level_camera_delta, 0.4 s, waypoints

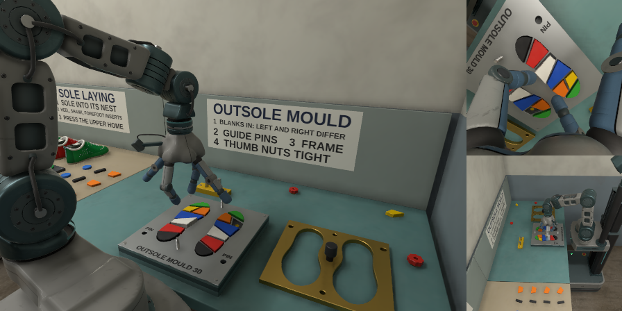R -123 330 634, 0 100 0, 47 0 88, 41, tips 0 -30 158, 124 0 139, 0 30 158, -124 0 139. Base. Camera 450, 0 34 94, 100 0 0

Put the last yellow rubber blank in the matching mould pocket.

R500500500500502500501i500500500m500500500r500500500 B505500500
